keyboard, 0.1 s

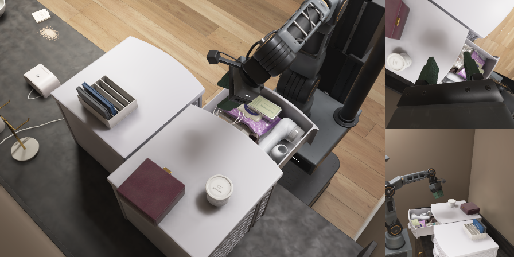R 79 822 637, -51 86 9, 2 -9 100, 55. Camera 1287, 0 84 55, 100 1 0

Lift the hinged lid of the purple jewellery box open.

> a12 f10 s12 k5 e3 l2 x36
